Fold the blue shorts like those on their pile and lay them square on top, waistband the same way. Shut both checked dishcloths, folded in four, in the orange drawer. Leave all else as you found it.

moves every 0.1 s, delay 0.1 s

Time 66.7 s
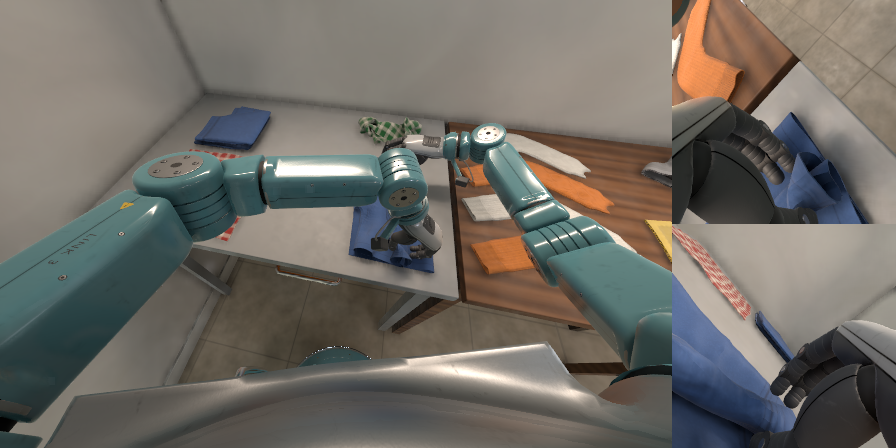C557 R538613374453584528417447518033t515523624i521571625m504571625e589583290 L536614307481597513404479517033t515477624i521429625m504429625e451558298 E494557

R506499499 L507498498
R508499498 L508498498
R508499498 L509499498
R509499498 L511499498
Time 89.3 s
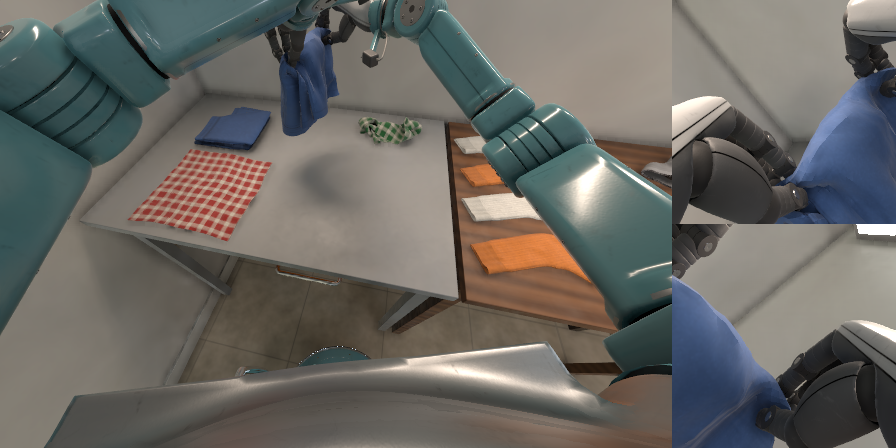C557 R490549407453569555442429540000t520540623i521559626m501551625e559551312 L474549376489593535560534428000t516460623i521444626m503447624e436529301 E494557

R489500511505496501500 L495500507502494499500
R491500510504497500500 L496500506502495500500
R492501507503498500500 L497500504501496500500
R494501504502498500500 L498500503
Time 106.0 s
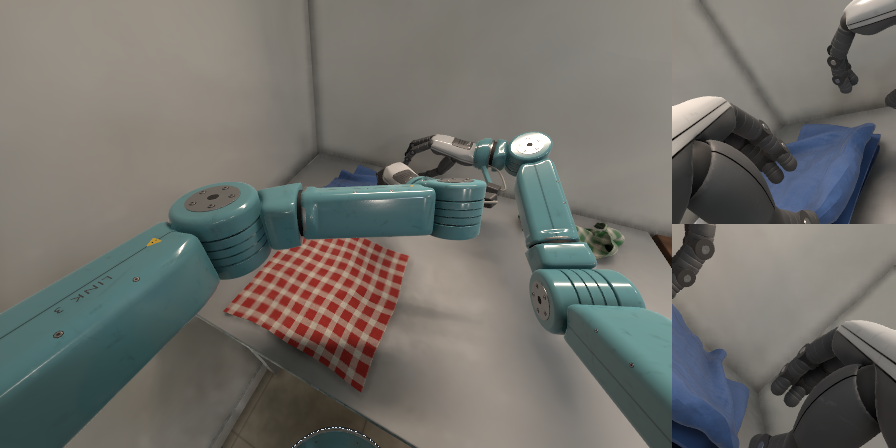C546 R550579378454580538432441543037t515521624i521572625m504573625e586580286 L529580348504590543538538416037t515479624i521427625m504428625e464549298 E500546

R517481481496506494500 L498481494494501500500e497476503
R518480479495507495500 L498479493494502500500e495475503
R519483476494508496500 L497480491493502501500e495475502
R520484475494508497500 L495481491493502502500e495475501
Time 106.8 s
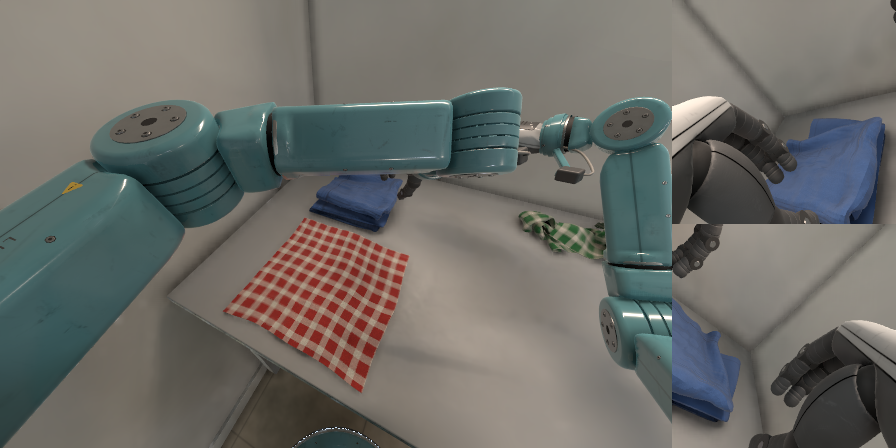C546 R568566357473591533438458566037t515521624i521572625m504573625e604579274 L525564340501597525532523408037t515479624i521427625m504428625e459528298 E500546

R519492473494508497500 L490486490494502503500e492479498
R518494475495507497500 L491488491494501503500e493480497
R516494477495506498500 L492488492494501502500e494480496
R513494480495505498500 L492490493495501502500e494482496
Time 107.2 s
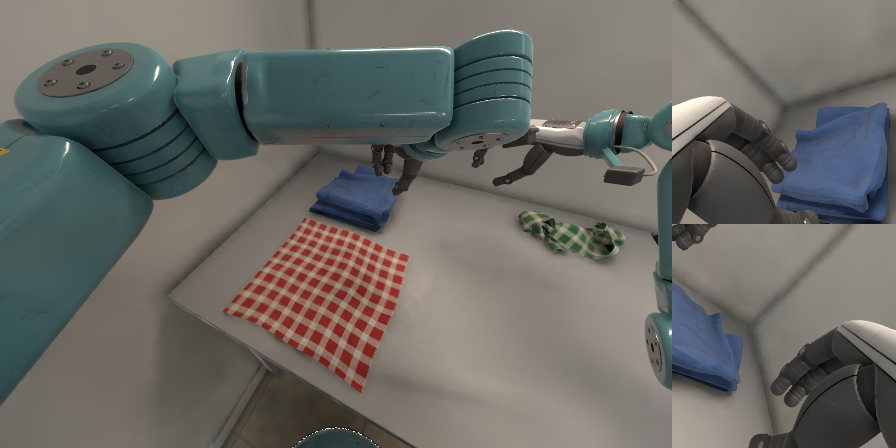C546 R575563346480594528444465575037t515521624i521572625m504573625e611577267 L521559336498599517529517406037t515479624i521427625m504428625e456519297 E500546

R511496483496504498500 L493492494496501502500e494487497
R507499491 L496496497e496492498
R503500497499501500500
hold
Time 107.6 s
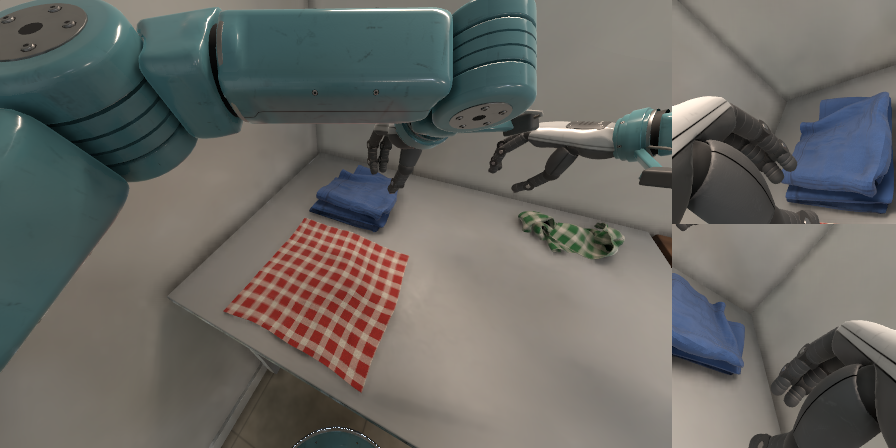C546 R579562342483595526447469579037t515521624i521572625m504573625e614576265 L519557334496599513528514405037t515479624i521427625m504428625e455515296 E500546

hold
B499499500
B498495498
B494486495
R501500500 B490476492
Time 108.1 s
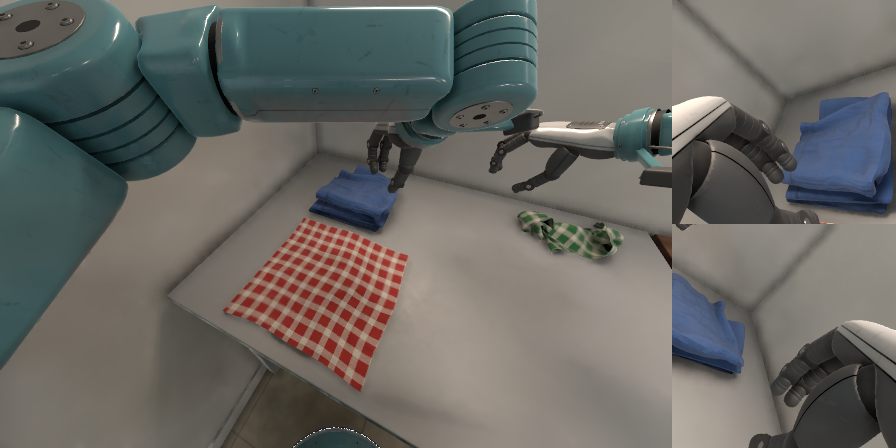C546 R579562342483595526447469579037t515521624i521572625m504573625e615576264 L519557334496599513528514405037t515479624i521427625m504428625e457515296 E500546

B485467489
B481459486
B478452483
B476447481
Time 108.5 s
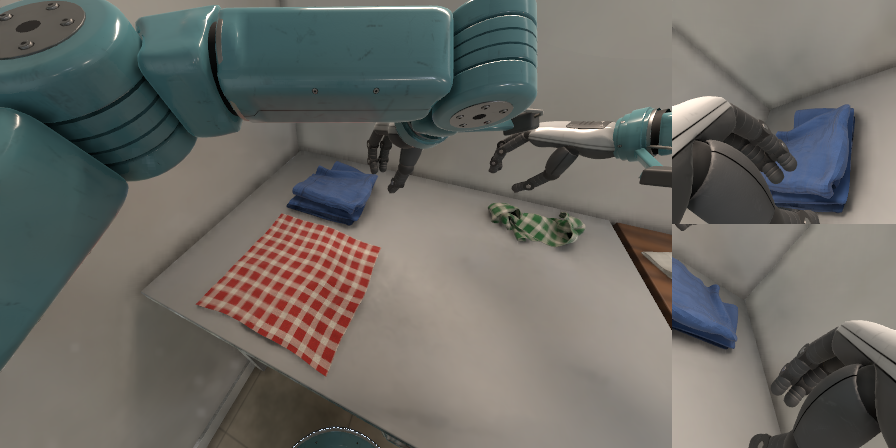C546 R579562342483595525447469579037t515521624i521572625m504573625e614575265 L519557334496599513528514405037t515479624i521427625m504428625e455515296 E500546

B475443480
B473440479
B473440479
B473441479
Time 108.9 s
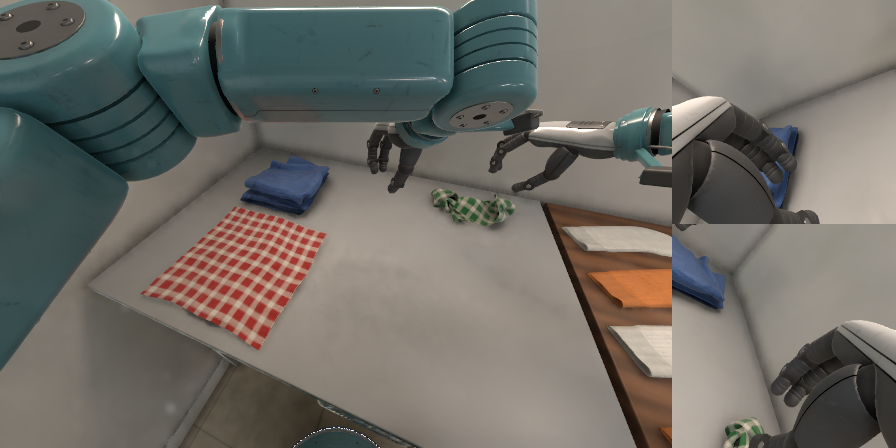C546 R579562342483595526447469579037t515521624i521572625m504573625e617576262 L519557334496599513528514405037t515479624i521427625m504428625e459515295 E500546

B474443480
B476447481
B479452483
B482459486
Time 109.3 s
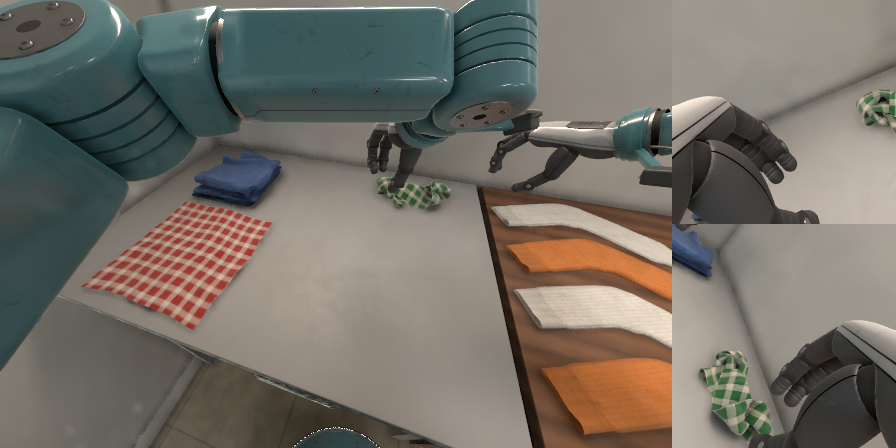C546 R578562342483595526447469579037t515521624i521572625m504573625e616576263 L519557334496599513528514405037t515479624i521427625m504428625e458515296 E500546

B485467489
B489476492
B494486495
hold
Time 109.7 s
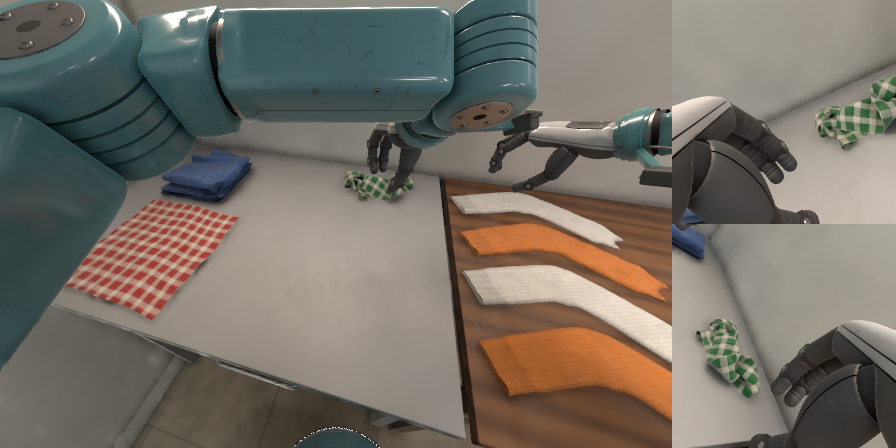C546 R578562342482595526447469579037t515521624i521572625m504573625e614576265 L519557334496599513528514405037t515479624i521427625m504428625e455515296 E500546

hold
hold
hold
hold
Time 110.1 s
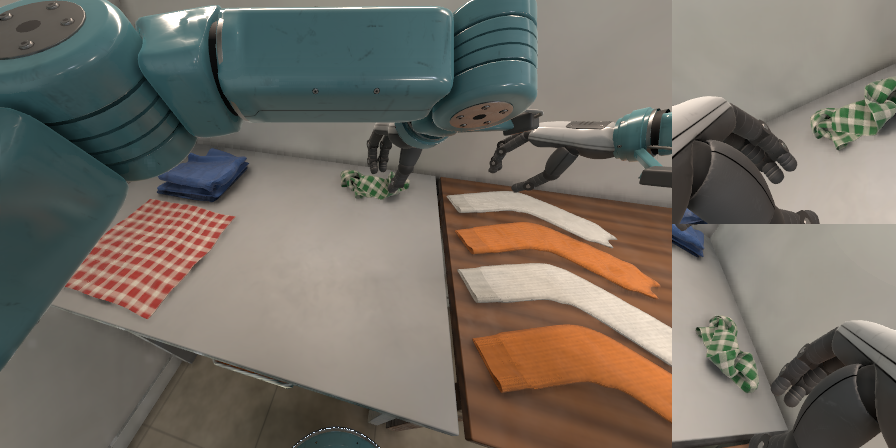C546 R579562342483595526447469579037t515521624i521572625m504573625e614576265 L519557334496599513528514405037t515479624i521427625m504428625e455515296 E500546

hold
hold
E493497
E477492
E464488
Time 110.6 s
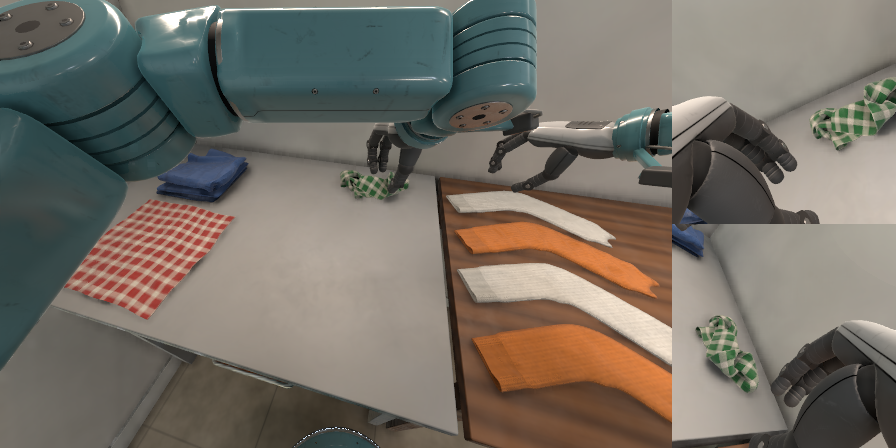C546 R577562343482595525446469578037t515521624i521572625m504573625e613576266 L518557334496599513529514405037t515479624i521427625m504428625e454515296 E499546

E466489
hold
hold
hold
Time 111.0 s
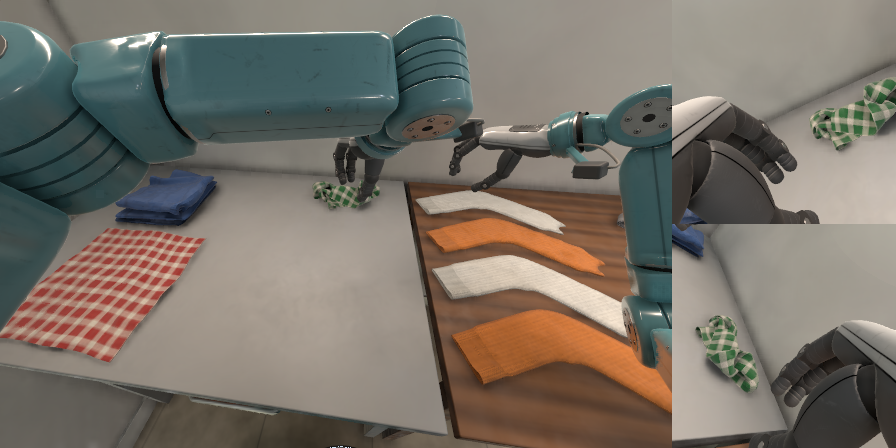C543 R562563352479595523436469570037t515521624i521572625m504573625e608576281 L504558336494599513541514410037t515479624i521427625m504428625e446516289 E492543

hold
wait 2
R499500501m500499500 Lt500501500m500501500
R496500504500499499500 L497501502501502500500t500496500i500505500m500505500
R493501507t501509499i500494499m500497499 L495503504502504500500
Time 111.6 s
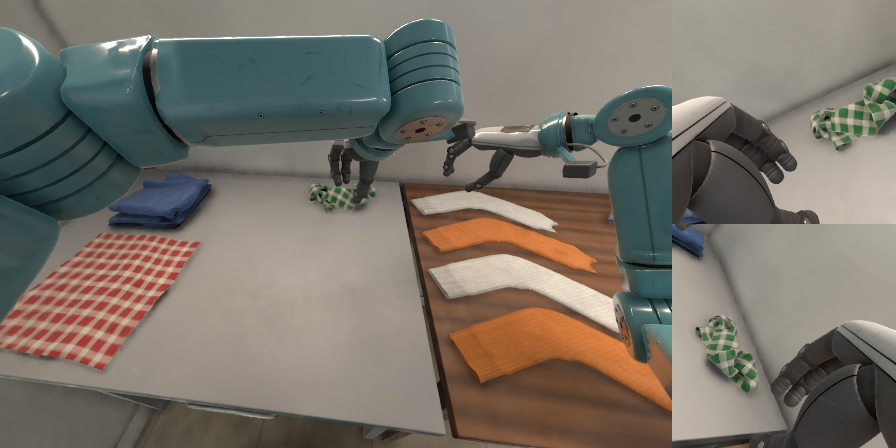C543 R561563353479595523435469570036t515521624i521572625m504572625e607576282 L503558336494599513541514410036t515479624i521428625m504429625e445516289 E491543

R490501509501498499500t500501500i500498500m500498500 L492504506503505501500
R489502510501498499500t500506499i500496499m500497499 L492504507504506501500t500499500i501500500m500501500
R488502512501498498500t501517495i499489497m500493498 L491505508504507501500t500494499i500504499m500502499
R486502513501497498500t500502500i500499500m500499500 L490506508504508501500t500499500i500501500m500501500
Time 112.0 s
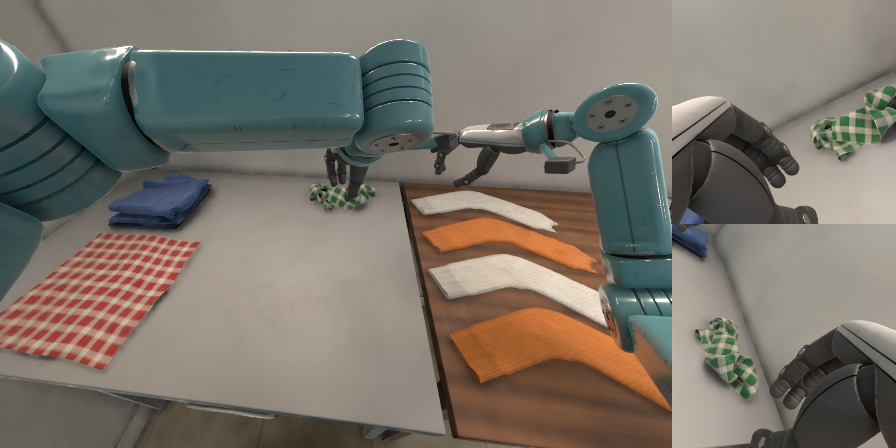C543 R557564356480595523433470568028t515526624i521568625m504570625e604576285 L500559339494598518534519408029t515476624i521432625m504432625e441517289 E491543

R485502514501497498500t501510498i500494499m500497500 L489506509504508501500t500497500i500503500m500502500
R485502514501497498500t499490503i501506502m500503501 L489506509504508501500t501490498i500507499m500504499
R484502515501497498500m500502501 L489507510504508501500t500500501i500499500m500499500
R484503516501497497500 L489507511505509501500
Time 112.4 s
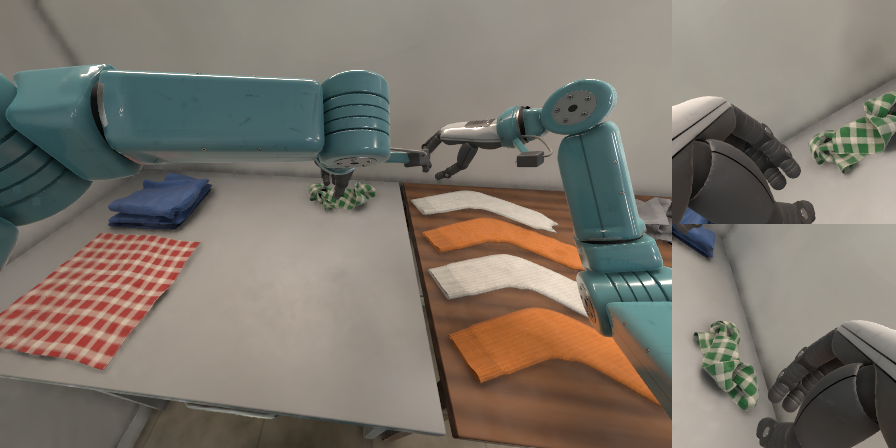C543 R550565363483596523429472564024t515529624i521567625m504568625e598574291 L495562343496597525521526406016t516468623i521438625m504436624e431519290 E491543

R483504516501497497500 L489507511505510501500
R483504516502496498500 L489508511505510501500
R482504516502496498500 L490509512505510501500t500501500
R482504516501496497500 L490510513505510501500e480506497
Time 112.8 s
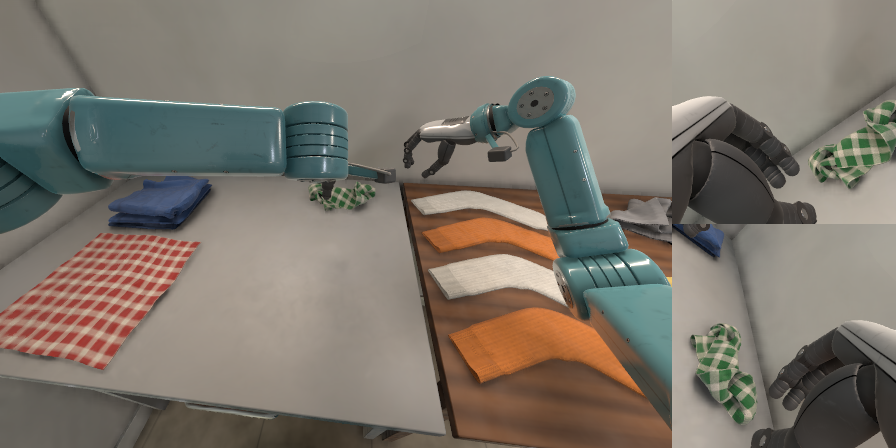C543 R542566370485596524424473559029t515525624i521568625m504569625e592572297 L491565349498594533507533406025t515473625i521433625m504433625e422522289 E491543

R483505516501497497500 L490510513505510500500e481507497
R483505515501497498500 L491511514506509499500e481509497
R482507515502496498500 L492512514505509499500
R483507515502495497500 L493512514505509499500
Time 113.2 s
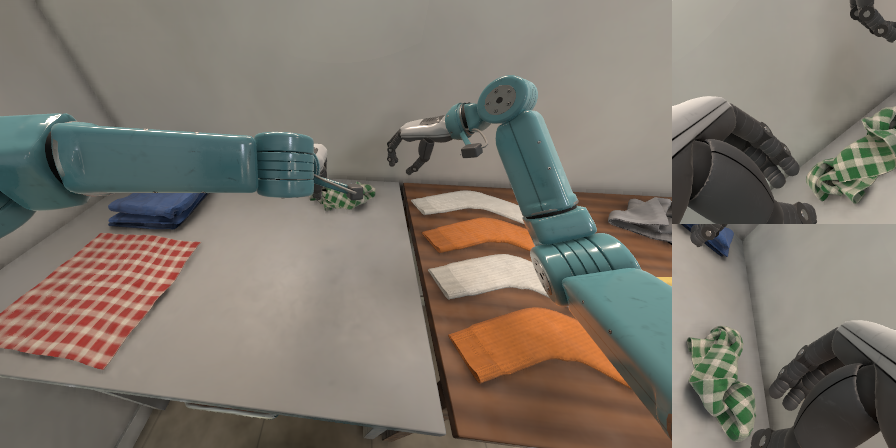C543 R536568376487596524421475556029t515525624i521568625m504569625e586570300 L488569354503592539495539408026t515473625i521433625m504433625e417525288 E491543

R483508514502495497500 L494512515505509499500
R483508513502495497500 L494513515505509499500
R484508513502495497500 L495513515504509499500
R485509513503495497500 L495513516504509498500
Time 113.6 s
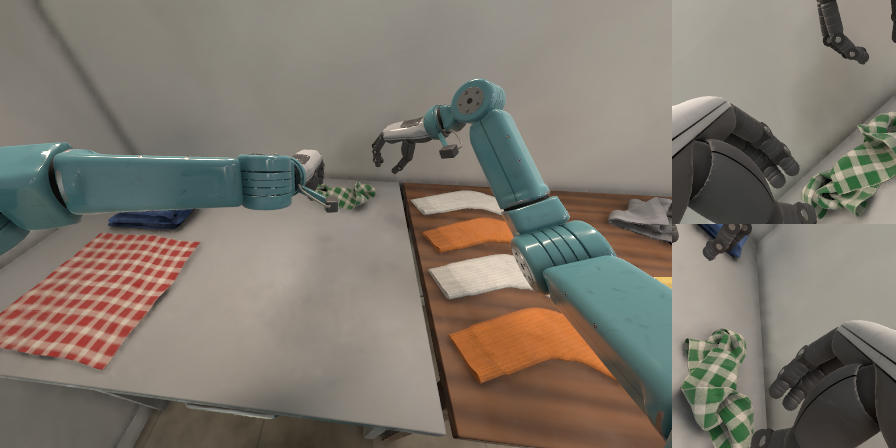C543 R528572383490596526415478548029t515525624i521568625m504569625e578567305 L485575361510589545482546413026t515473625i521433625m504433625e410532287 E491543

R485509512503494498500 L496513515504509498500
R486509511502495498500 L497513514504508499500
R487509510502495498500 L498513514505507499500
R487509509502495498500 L498512514504507499500
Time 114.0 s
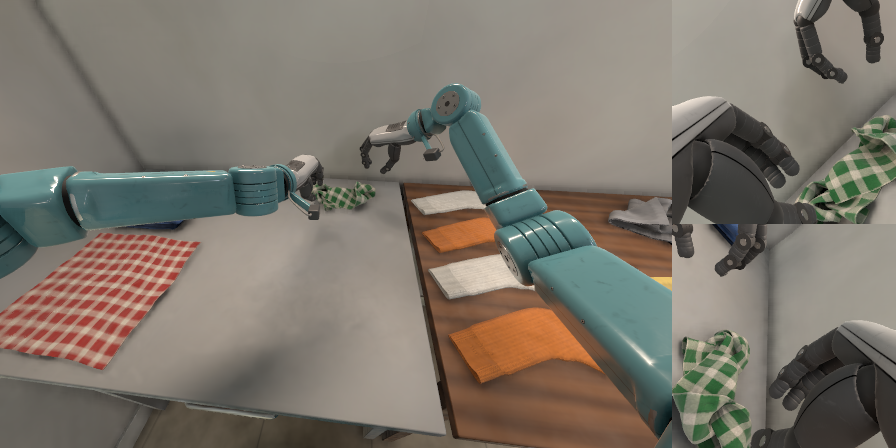C543 R523575387491596528411479541029t515525624i521568625m504569625e573565306 L484580367517586548474551418026t515473625i521433625m504433625e408537287 E491543

R488508509502496498500 L497512513504507499500
R489507509502496498500 L498511512504507499500
R489508508502496498500 L499510511503506499500e501510500
R490507507501497498500 L499509511503506499500e503508501
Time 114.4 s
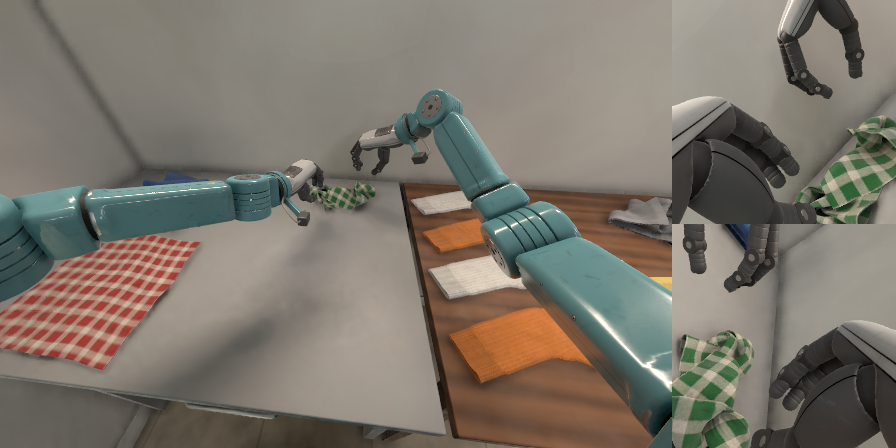C543 R517579391492595530408481534029t515525624i521568625m504569625e566562309 L484585373523583551466556425026t515473625i521433625m504433625e407544287 E491543

R492506506501497498500 L499508509503505499500
R493505505501497498500 L499508508502504499500
R495503503
hold
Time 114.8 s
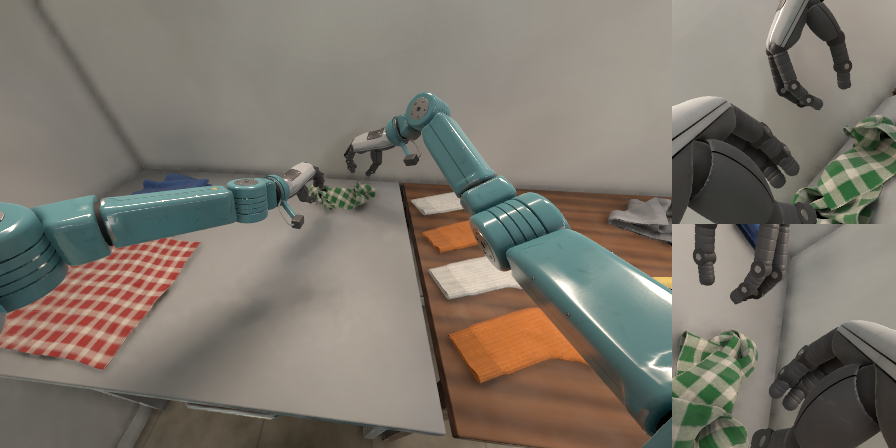C543 R514582393493595531406483530029t515525624i521568625m504569625e562560310 L483588376527581552462559428026t515473625i521433625m504433625e408547287 E491543

hold
L500500500
R500501500
R500503502499501499500 L498499499
R499505504498503498500 L497498498
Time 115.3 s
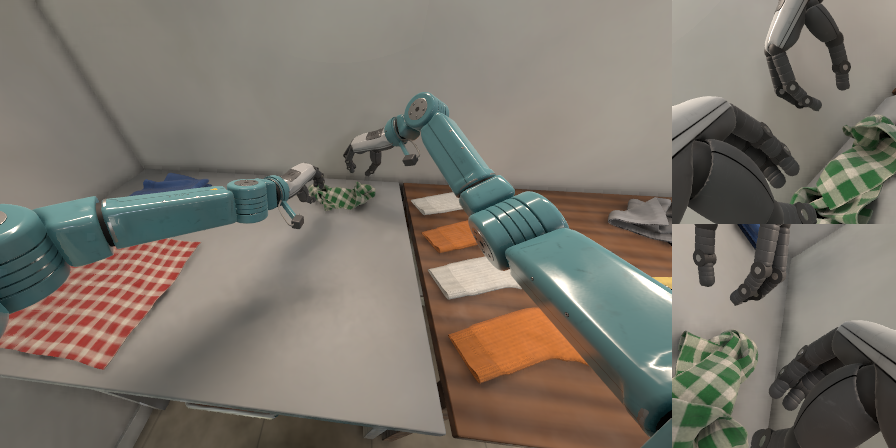C543 R514582394493595531406483531029t515525624i521568625m504569625e562559310 L483588376527581552462559428026t515473625i521433625m504433625e408547287 E491543

R497507505498504498500 L495497497
R497508506497504498500 L494497497
R498510506496505497500 L494497496
R497512505496505496500 L494497496
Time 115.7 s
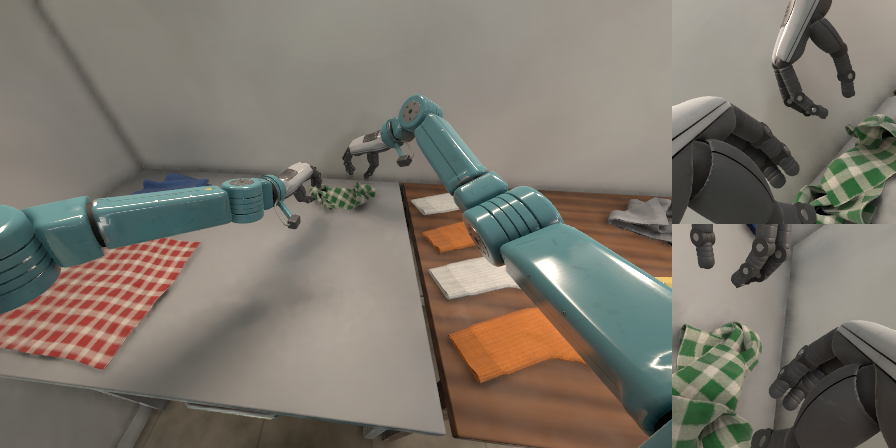C543 R514585396498596527408488536029t515525624i521568625m504569625e557556311 L481587375527581552462559428026t515473625i521433625m504433625e405547286 E491543

R498514505497505496500 L493497496
R498514504497505497500 L493496496
R500515503498504498500 L494496496
R500514502498503499500 L495497497
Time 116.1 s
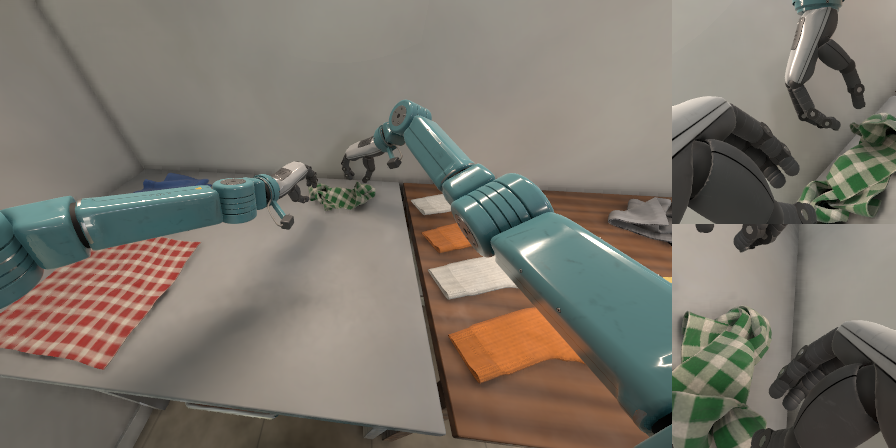C543 R513591397504597522410494543029t515525624i521568625m504569625e552553311 L479585373527581552462559428026t515473625i521433625m504433625e402545284 E491543

R500513501498503499500 L496498497
R499510501499502499500 L496498497
R500507501
hold
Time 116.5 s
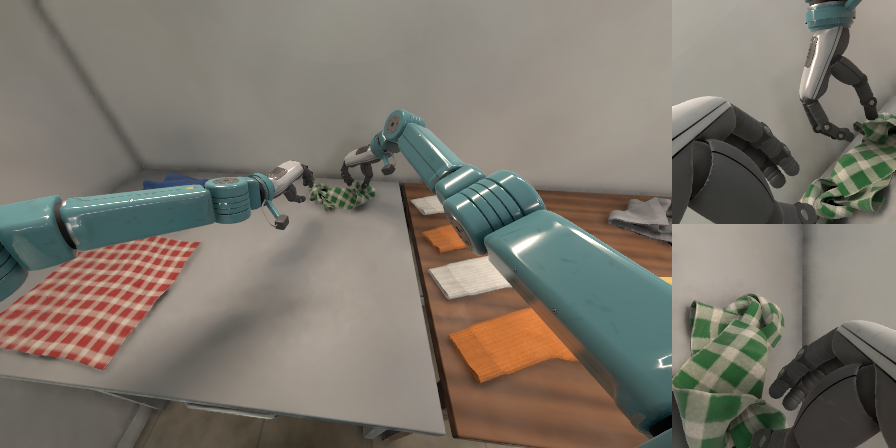C543 R513596398506598520412496546029t515525624i521568625m504569625e549552311 L477584372527581552462559428026t515473625i521433625m504433625e400545283 E491543

R500500500
hold
L500500500
Rt500503500i500498500m500497500
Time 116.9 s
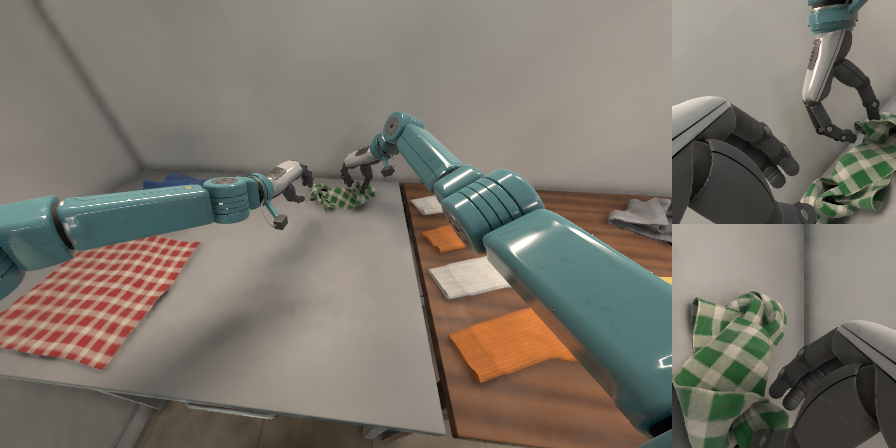C543 R513596398506598520411496546029t515525624i521568625m504569625e550552311 L477584372527581552462559428026t515473625i521433625m504433625e400545283 E491543

Rt500506500i500496500m500495500
Rm500495500
Rt500505500i500496500m500495500
Rt500504500i500496500m500495500
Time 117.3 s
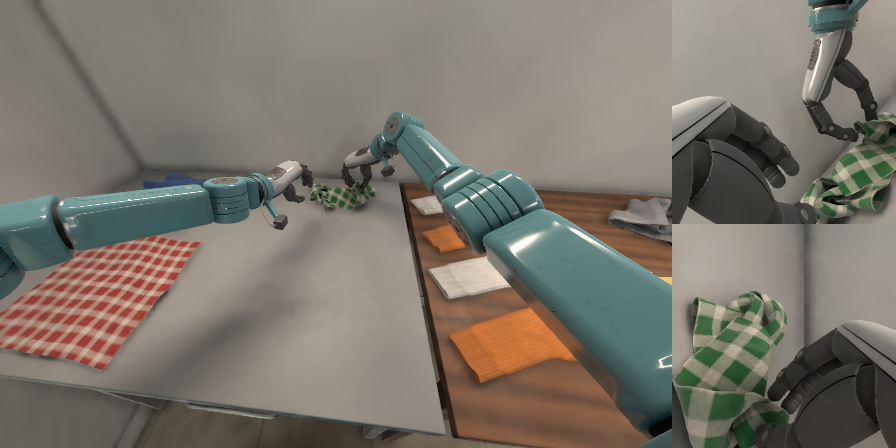C543 R513596398506598520412496546019t515531624i521565625m504564625e550552311 L477584372527581552462559428026t515473625i521433625m504433625e400545283 E491543

Rt500504500i500496500m500495500
Rt500504500i500496500m500495500
Rt500504500i500496500m500495500
Rt500505500i500496500m500495500
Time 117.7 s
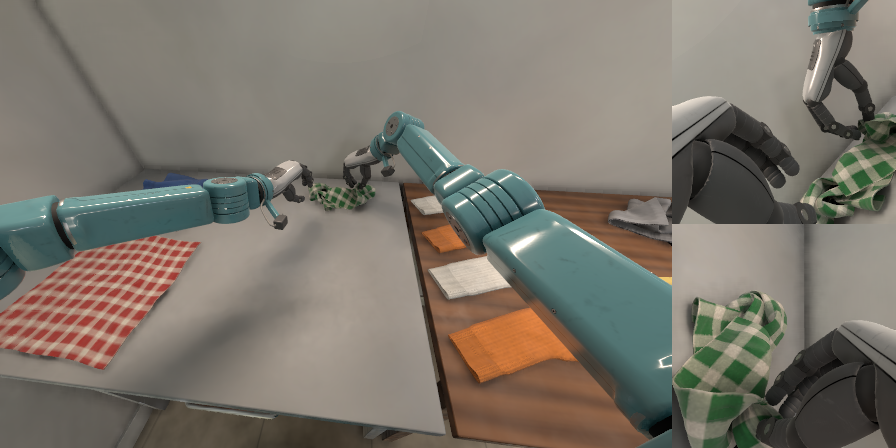C543 R513596398506598520412496546009t515535624i521560625m504558626e550552311 L477584372527581552462559428026t515473625i521433625m504433625e400545283 E491543

Rt500505500i500495500m500495500
Rt500505500i500495500m500494500
Rt500505500i500495500m500494500
Rt500506500i500495500m500494500
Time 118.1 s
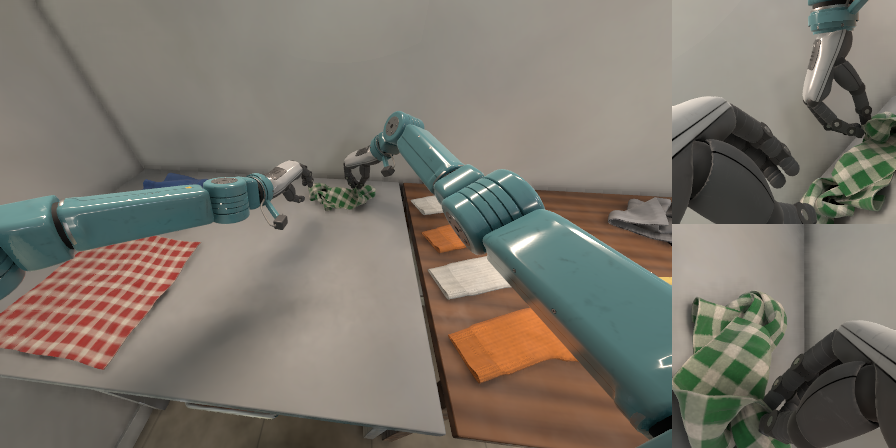C543 R513596398506598520412496546000t515539625i522555626m504552626e550552311 L477584372527581552462559428026t515473625i521433625m504433625e400545283 E491543

Rt500508499i500494499m500494499
Rt500503499i499493499
Rt500505498i499495499m500496498
Rt502520493i498488495m501491495
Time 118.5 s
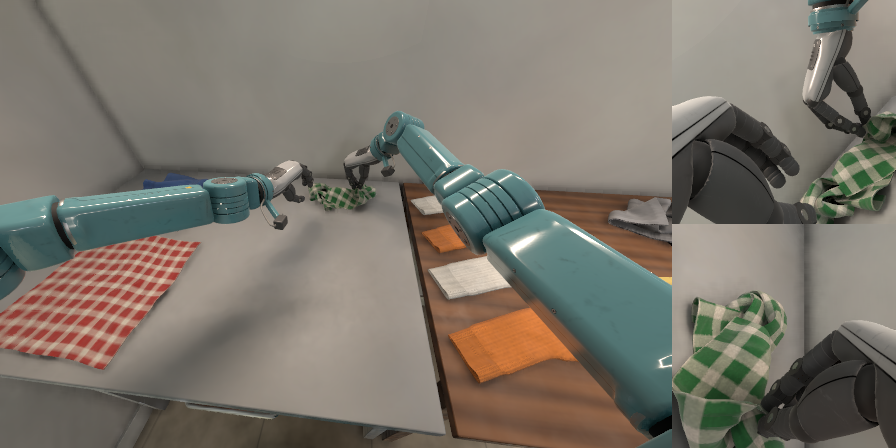C543 R513596398506598520412496546000t515537626i521552626m504550627e550552311 L477584372527581552462559428026t515473625i521433625m504433625e400545283 E491543

Rt504535485i498480491m501487493
Rt506544476i497474485m502484490
Rt505541477
Rm500488492
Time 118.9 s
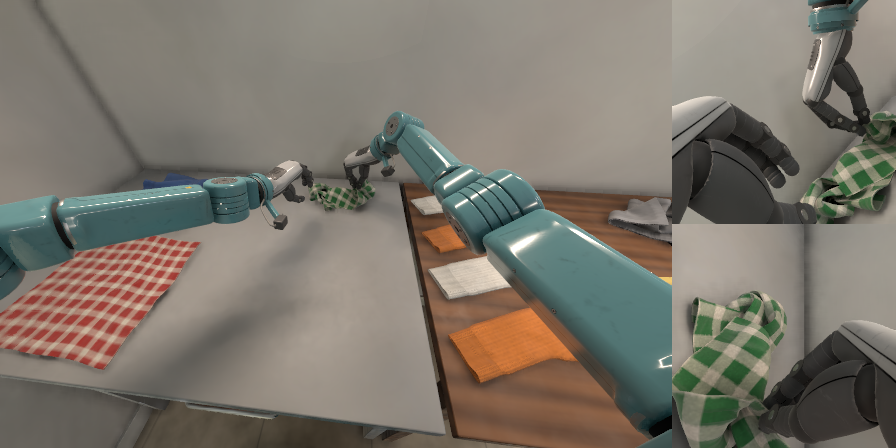C543 R513596398506598520412496546000t516542625i521552626m504546625e550552311 L477584372527581552462559428026t515473625i521433625m504433625e400545283 E491543

Ri497474486
Rm502489493
R500501500
hold
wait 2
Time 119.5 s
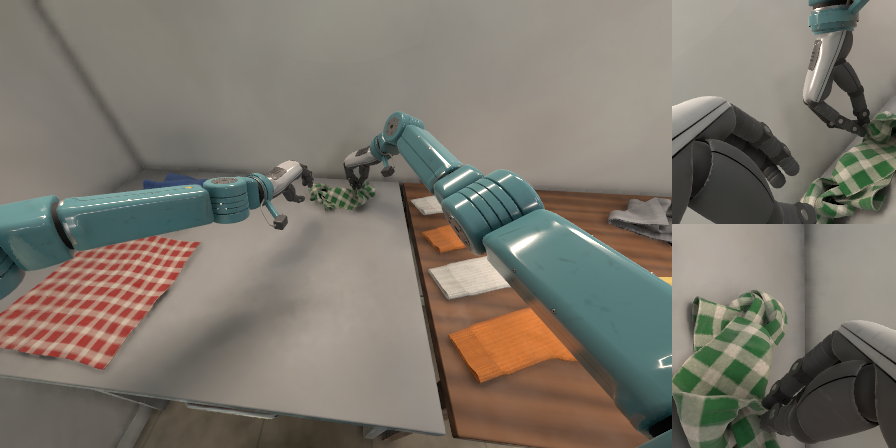C543 R513597398506598520412496546000t516542625i522552626m504546624e550552311 L477584372527581552462559428026t515473625i521433625m504433625e400545283 E491543

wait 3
R500495499500501501500 L498499498500501500500
R500490498500501502500 L497499495501501500500
R501487497500502503500 L496499492
R501486496500502504500 L495499491501501499500
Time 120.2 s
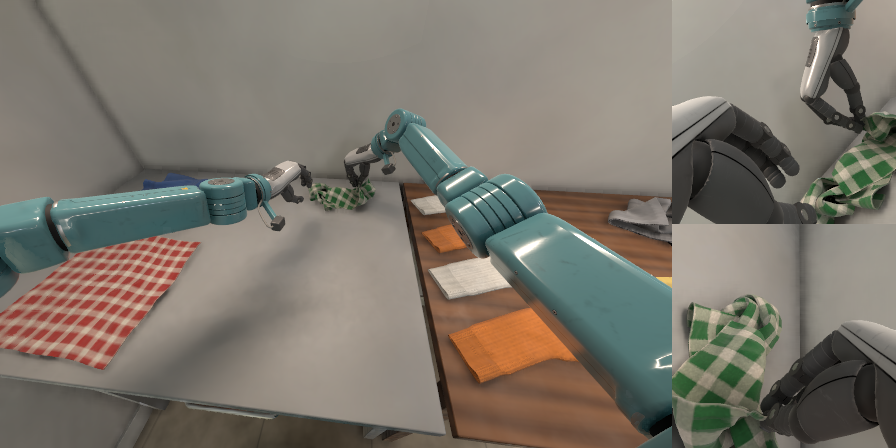C543 R513593397504598520412494548000t516542625i522552626m504546624e553554311 L476584370528581552462559429026t515473625i521433625m504433625e398545282 E491543

R501484495500502504500 L494498491
R501483495500502505500 L494499490501501499500
R501482494501503505500 L493499490
R501482493502504505500 L493499489501501499500
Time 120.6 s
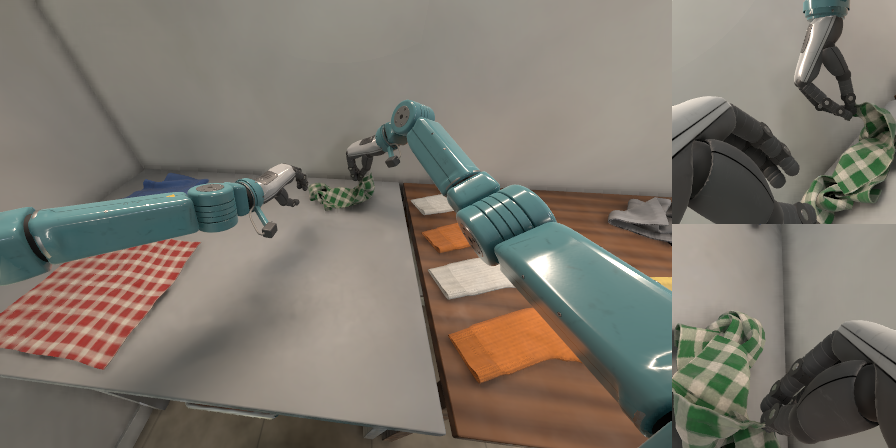C543 R513586395498598521415488551000t515542625i522552626m504546624e558559310 L473584366529580553462561430026t515473625i521433625m504433625e394547279 E491543

R501483492502504505500 L493498489
R501483491501504506500 L493499488501501500500
R500483490501505506500 L493499489501501500500
R501484490502505505500t505539478 L493499489501501499500
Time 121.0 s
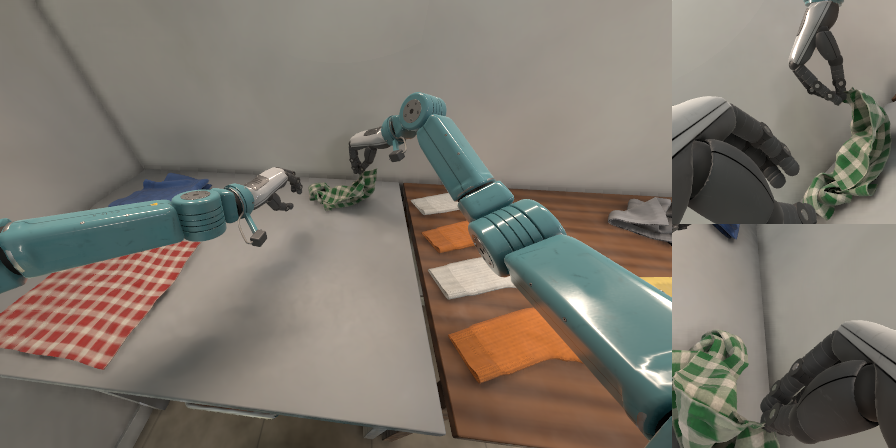C543 R513579391492597523420480556000t515542625i522552626m504546624e564564308 L470583361531578554461562432026t515473625i521433625m504433625e389548275 E491543

R501485490502504505500 L493499489501501499500
R501487491501504505500 L494499489501501499500e491499492
R500488492501503505500 L495499491e492498493
R500489492501503504500 L495499492501501500500
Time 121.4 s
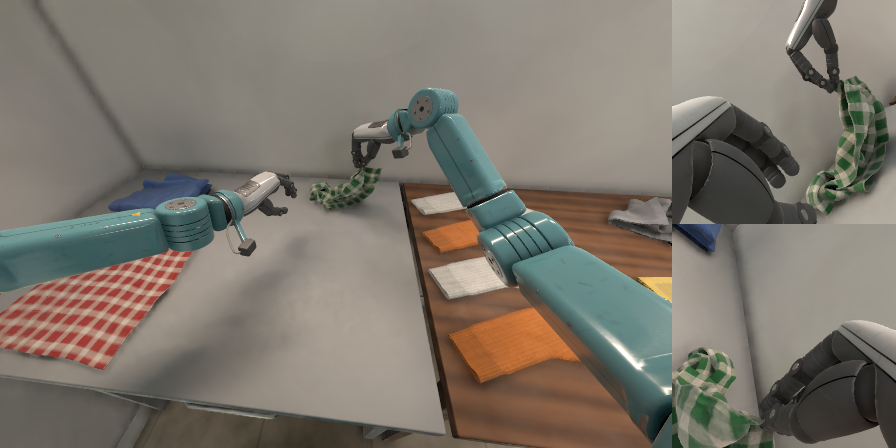C543 R513573387487596526425473560000t515542625i522552626m504546624e568567307 L468582357532577555461564433026t515473625i521433625m504433625e385548271 E491543

R501490493501503504500 L495499493
R501492494501502503500 L496499494
R500495496500501502500 L498499497
hold
